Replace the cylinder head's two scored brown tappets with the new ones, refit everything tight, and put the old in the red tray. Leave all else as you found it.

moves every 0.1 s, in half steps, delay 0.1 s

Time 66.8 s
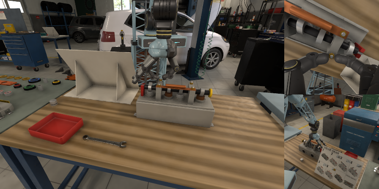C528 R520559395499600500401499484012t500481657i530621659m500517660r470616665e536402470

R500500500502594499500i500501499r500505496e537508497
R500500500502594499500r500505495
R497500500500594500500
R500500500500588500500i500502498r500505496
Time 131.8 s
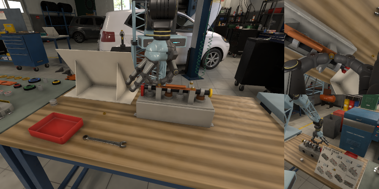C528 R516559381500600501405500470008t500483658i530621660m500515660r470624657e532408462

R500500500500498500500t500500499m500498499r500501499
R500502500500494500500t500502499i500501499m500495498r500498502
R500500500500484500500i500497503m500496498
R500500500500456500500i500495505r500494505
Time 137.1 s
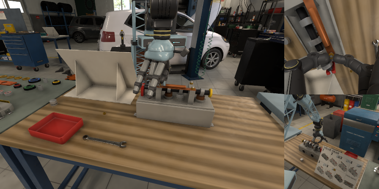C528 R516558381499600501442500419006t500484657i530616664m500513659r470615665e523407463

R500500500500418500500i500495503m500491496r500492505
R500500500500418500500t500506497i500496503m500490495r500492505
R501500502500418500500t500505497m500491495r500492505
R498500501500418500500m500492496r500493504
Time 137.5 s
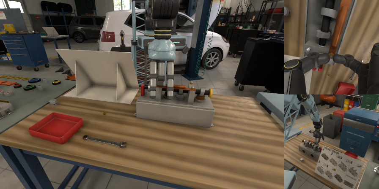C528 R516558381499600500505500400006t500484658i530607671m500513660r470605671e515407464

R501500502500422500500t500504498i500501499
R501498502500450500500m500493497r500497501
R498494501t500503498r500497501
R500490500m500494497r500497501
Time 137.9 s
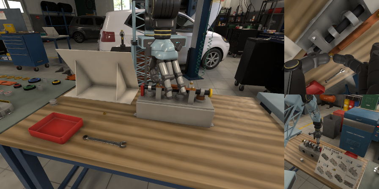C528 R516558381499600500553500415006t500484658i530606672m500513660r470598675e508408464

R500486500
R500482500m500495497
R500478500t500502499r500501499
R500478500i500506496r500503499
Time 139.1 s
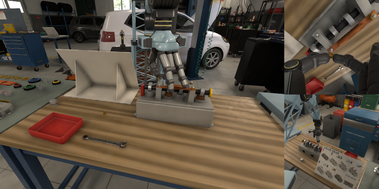C528 R517551381499600500553500415006t500483658i530607671m500512660r470599674e508405467

R538486502
R558496500499502498500
R578502502497502500500
R599510502496502498500
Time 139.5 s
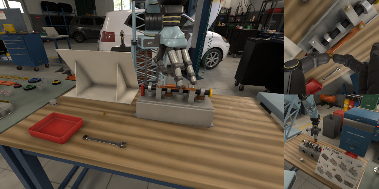C528 R526548381500600498552498415006t500483658i530607671m500512660r470598675e511403469

R613514503496504498500
R620518502496504495500
R623518502496504495500
R622516504495504497500
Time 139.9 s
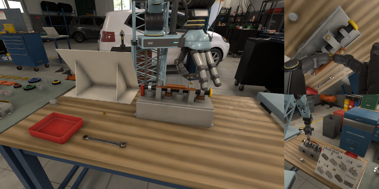C528 R549551381502600496550495414006t500483658i530607671m500512660r470598675e522404467

R622516504
R616516503495502497500
R605518502495504497500
R593518501
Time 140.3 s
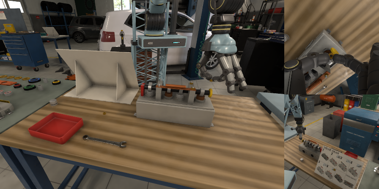C528 R573555382503600492548492413006t500483658i530607671m500512660r470598675e535407465

R591520501497502497500
R585524501497502497500
R578524502496502498500
R571526503496502498500
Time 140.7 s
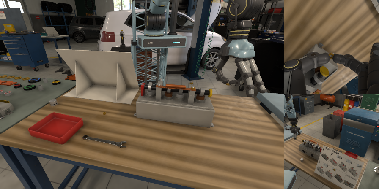C528 R590559382504600491546490412006t500483658i530607671m500512660r470598675e546411463

R565528502496502498500
R555530500497502497500
R549532502
R544534502499502498500
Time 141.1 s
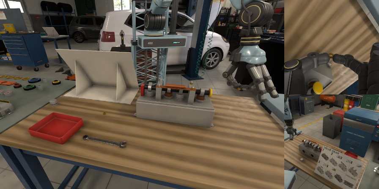C528 R604566382505599489545488411006t500483658i530607671m500512660r470598675e555415461

R538536502
R530538501497500500500
R524540500496500498500
R517542501
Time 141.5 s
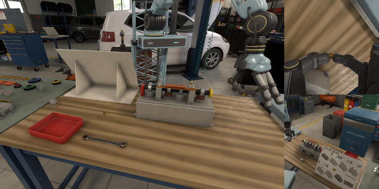C528 R612573382505599488544487411006t500483658i530607671m500512660r470598675e562421459

R513546500e511530480
R504562499
R500578500
R498578501
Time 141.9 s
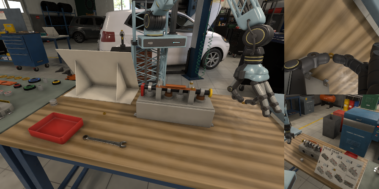C528 R614584382505599487544486411006t500483658i530607671m500512660r470598675e565427455

R501564502
R500540500
R500522500
R499510498
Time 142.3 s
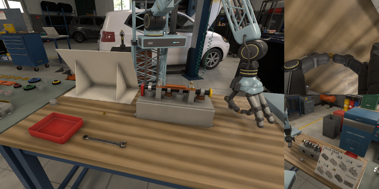C528 R614596382506599487544486411006t500483658i530607671m500512660r470598675e569436450

R498510501
hold
R500502500
Ri500502498r500499500
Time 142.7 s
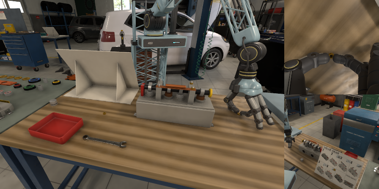C528 R614598382506599487544486411006t500484658i530607671m500513660r470598675e569437450

Ri500502499r500498501
Ri500502499m500496498
Rt500501499i500502499m500499499r500501500
Rt500499500m500501500
hold
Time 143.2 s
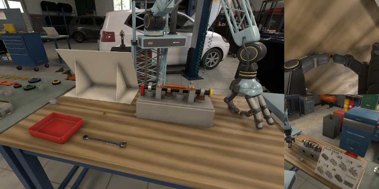C528 R614598382506599487544486411006t500484658i530607671m500513660r470597675e569437450

Rt500498500m500501500
R500492500t500497500i500506496m500504500r500509495
R500482500t500496500i500512491m500505500r500516491
R498464501i500509493r500516490
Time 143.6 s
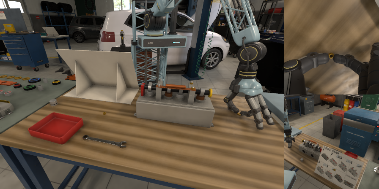C528 R614598382506599487544486411008t500482658i530607671m500514660r470599675e569437450

R496452501500502500500r500512491
R494448500501504502500i500505496
R489450499501506502500i500505496m500501500r500506495
R485454497503510500500i500513489
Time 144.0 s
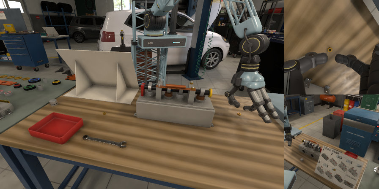C528 R613589382505599487543486411016t500479658i530612667m500518660r470614666e567431453

R478454495503512500500r500506495
R472454495503516500500r500506495
R468456496501518502500i500505496r500505496
R465458496501520502500i500505496r500505496
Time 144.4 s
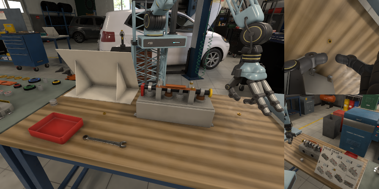C528 R609579382504599488535487407017t500479658i530621660m500519660r470616665e564425456

R459460495503522500500i500503497r500505496
R454460492504526502500i500501499r500505496
R448460492504530502500i500501499r500505495
R447462493506532500500
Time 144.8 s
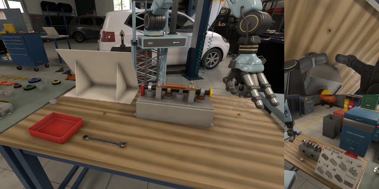C528 R602572381502599488522488403017t500479658i530624658m500519660r470620661e561419460

R438464492506534500500r500504496
R431466490506538500500
R427464489506542500500
R415462486506548500500
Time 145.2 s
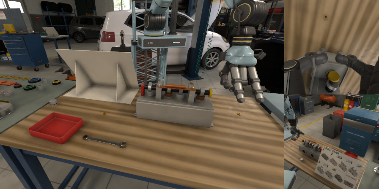C528 R590564379499600491499491400017t500479658i530623659m500519660r470621661e557414463

R400458485507556499500
R391456483506560498500r500505496
R392458485506560498500
R407464487506552498500r500503497
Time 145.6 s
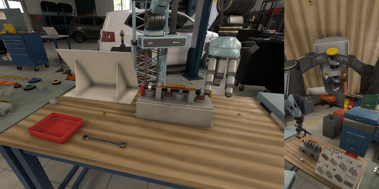C528 R569555376498600496458495409017t500479658i530623659m500519660r470622660e550410465

R426474490506542498500
R445490492504530499500
R459502493502522499500
R473512497502514499500
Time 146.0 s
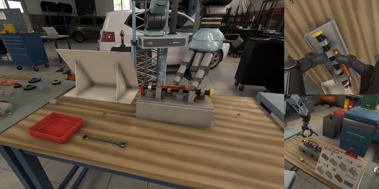C528 R553549374499600500431499427017t500479658i530623659m500519660r470625657e545408465

R486514499
R494512500500502500500
hold
hold
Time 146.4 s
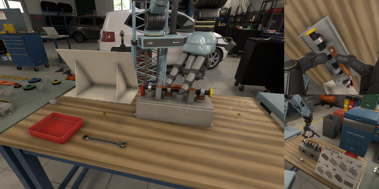C528 R549551373500600501427500432017t500479658i530623659m500519660r470625657e544409463

hold
R500510500500492500500t500502500i500502498m500499500
R502518499500484500500t500501500i500501499r500499501
R499524498500486500500t500503499i500499501m500495498r500495504
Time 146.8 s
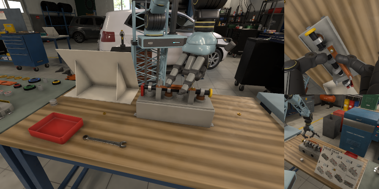C528 R549552373500600500428500431017t500479658i530623659m500519660r470625657e544410463

R499524498t500500501i500502498m500499500r500500501
R500524500t500503499i500501499m500496499r500498501
R501522502t500500501i500503497m500501501r500503498
Ri500504496
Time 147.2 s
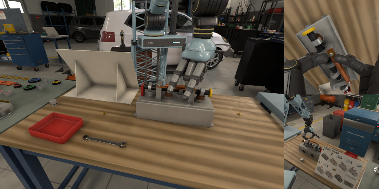C528 R549557373500600500432500426012t500481658i530622660m500516659r470622659e543412461

R500504500
hold
R500500500
Rt500502500i500503497m500499501
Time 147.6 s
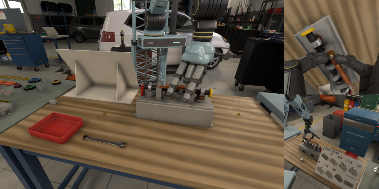C528 R549559373500600500432500426013t500481658i530622660m500517660r470624657e543413460

Rm500499500
R500500500500498500500t500504498i500502498m500495498r500499500
Rt500501500i500504497m500499500r500501499
R500500500500498500500t500501499m500498499r500501499
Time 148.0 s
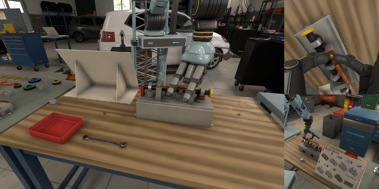C528 R549559373500600500433500426009t500483658i530621660m500515660r470623658e543413460

R500500500500494500500t500505497i500501499m500492496r500501499
R500500500500486500500t500501500i500502498m500500501r500503497
R500498500500460500500t500501500i500500499m500498500r500503497
R500500500498432501500t500504498i500496504m500493497r500500499e462496496
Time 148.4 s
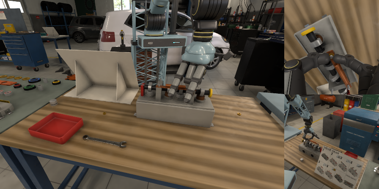C528 R549559373500600500436500423006t500484657i530623658m500514659r470621661e543413460

R498500501498418501500t500506496i500493506m500488493r500496503
R498500501500416500500i500492506m500490494r500493505
R500500500500416500500t500506497i500492506m500490495r500495504
R500498500500416500500i500492506m500491495r500497502
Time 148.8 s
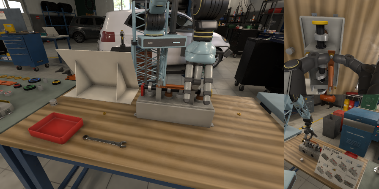C528 R549559373499600500477499403006t500484657i530619662m500513660r470615665e535412459

R500498500500416500500i500492505m500491496r500499500
R500500500500416500500t500505498i500492505m500492496r500499501
R500500500499416498500i500492505r500496503
R500500500499420498500t500504498i500492505m500494497r500494503
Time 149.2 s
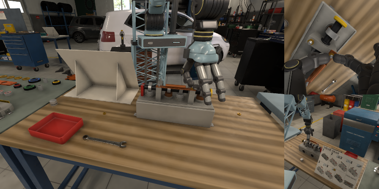C528 R549559373499600500544500410006t500484658i530607670m500513660r470609669e527413457

R499500498500450500500i500492505r500498501
R499500498500480500500i500495503m500495497r500500499
Rt500503498i500498501r500497501
Ri500500499
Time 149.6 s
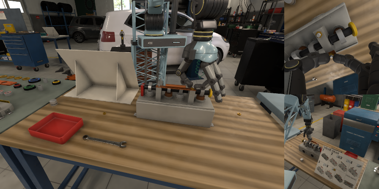C528 R549559373500600499574500433006t500484658i530599675m500513660r470605672e522413457

Rt500502499i500501499m500497498
R500498500t500501500i500501500m500499500r500501499
R500498500500504500500t500499500m500501500r500503498
R500498500500508500500i500499501
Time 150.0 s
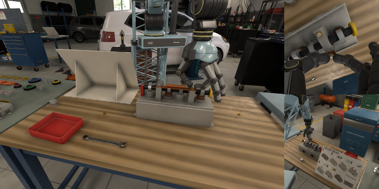C528 R549559373500600499574499433006t500484658i530600675m500513660r470602673e522413457

R500500500500518500500t500498500m500502500
R500500500500548500500t500497500i500510494m500503500r500509495
R500500500502576499500i500514491m500503500r500512492
R500500500502592499500i500515491r500514491
